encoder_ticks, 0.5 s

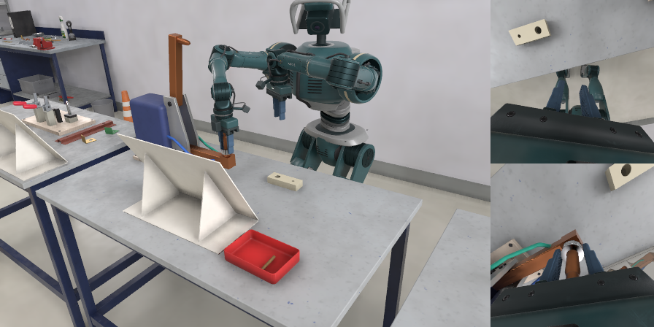R joints 105 4 -111 67 -68 78 61, 522 7 124, -1 0 -100, 5 100 0, 39. L joints 109 27 -88 123 110 -89 83, 303 50 202, -1 -1 -100, -23 -97 1, 30. Torso joints 388. Base. Camera 1266 1132 710, -53 -73 -44, -79 61 -6
3244,2095,781,2814,1280,2939,2737,39,3289,2355,1043,3449,3302,1036,2990,30,388,0,0,2048

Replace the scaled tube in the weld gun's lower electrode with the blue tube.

3242,2099,788,2820,1271,2940,2729,28,3289,2355,1044,3450,3302,1036,2991,30,388,0,0,2048
